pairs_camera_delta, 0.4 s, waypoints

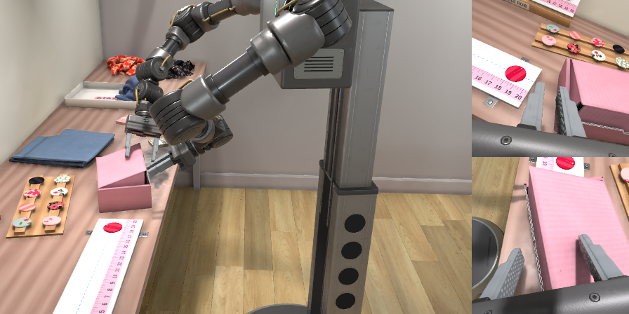R -291 -4 1727, -6 94 -32, -94 -16 -30, 70. L -232 35 1567, -86 51 0, -24 -41 88, 16. Base. Camera 809, 2 -92 -40

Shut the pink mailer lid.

R: position x=+3 y=+10 z=+6 rotation rx=+3.9 ry=+6.6 rz=-14.8 grip=-1 | L: position x=+0 y=+0 z=+0 | base forward=+0 left=+0 turn_left=+0.0
